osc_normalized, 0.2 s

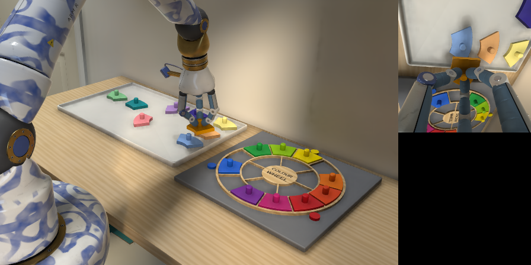R 603 107 85, 17 2 -99, 93 -33 15, 8, tips 0 -13 145, 10 5 146, -10 6 145. Base. Camera -144 -557 543, 67 60 -44, 67 -74 3

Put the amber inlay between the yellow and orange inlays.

[0.129, -0.326, 0.005, 0.000, -0.008, -0.095, 1.00, 0.000, 0.000, 0.000, 0.000, 0.000, 0.000, 0.000, 0.000, 0.000, 0.000, 0.000, 0.000]
